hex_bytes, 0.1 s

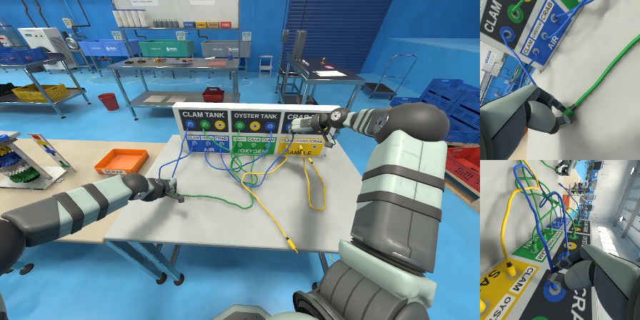R 238 381 616, -1 72 69, -100 -7 7, 0, tips 14 33 105, 15 48 106, 5 38 52, -9 35 47. L -278 553 408, -11 99 7, 2 7 -100, 2, tips 13 -30 104, 13 -50 105, 6 -38 53, -8 -36 46. Base. Head -27 41. Camera 1369, 0 66 75, 100 0 0

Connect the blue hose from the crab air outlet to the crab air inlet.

800800800800800800FFF800800800800800800800800800800800800800800800800800800FFF800800800800800800800800800800800800800800800800800
